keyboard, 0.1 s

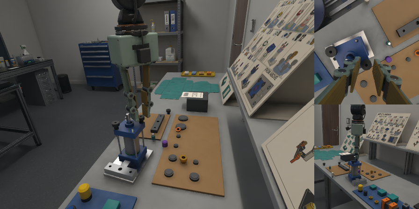R -70 264 524, 0 100 0, 80 0 60, 31. Camera 1248, -2 42 91, 100 5 0

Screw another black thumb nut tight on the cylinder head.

> a1 q9
